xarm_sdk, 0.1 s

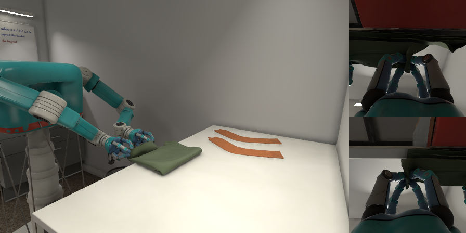R 547 -12 833, 97 -21 -13, 24 68 70, 7, tips 0 -10 120, 12 0 120, 0 10 120, -9 0 119. L 576 129 835, 97 -23 -12, 8 70 -71, 5, tips 0 9 120, 10 0 120, 0 -9 120, -6 0 119. Base. Camera 1025 -750 1177, -35 91 -21, 93 36 2
right.set_servo_cartesian([546.9, -12.1, 833.5, 100.3, 44.8, 85.3])
right.set_gripper_position(45)
right.move_thumb(0.0, -10.3, 119.8)
right.move_index(11.6, 0.0, 119.7)
right.move_middle(0.0, 9.8, 119.5)
right.move_ring(-8.8, 0.0, 118.8)
left.set_servo_cartesian([576.2, 128.9, 835.4, -99.4, 44.3, -109.7])
left.set_gripper_position(35)
left.move_thumb(0.0, 9.3, 120.0)
left.move_index(10.0, 0.0, 119.6)
left.move_middle(0.0, -9.3, 120.1)
left.move_ring(-6.1, 0.0, 118.5)
base.move(0.0, 0.0, 0.0)

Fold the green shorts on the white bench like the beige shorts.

right.set_servo_cartesian([544.7, -12.0, 828.8, 100.3, 44.8, 85.2])
right.set_gripper_position(76)
right.move_thumb(0.0, -19.3, 121.3)
right.move_index(17.6, 0.0, 120.7)
right.move_middle(0.0, 17.3, 120.5)
right.move_ring(-17.3, 0.0, 120.8)
left.set_servo_cartesian([574.2, 129.8, 832.0, -99.4, 44.3, -109.7])
left.set_gripper_position(162)
left.move_thumb(0.0, 22.9, 123.1)
left.move_index(23.1, 0.0, 123.1)
left.move_middle(0.0, -23.4, 123.1)
left.move_ring(-23.2, 0.0, 123.0)
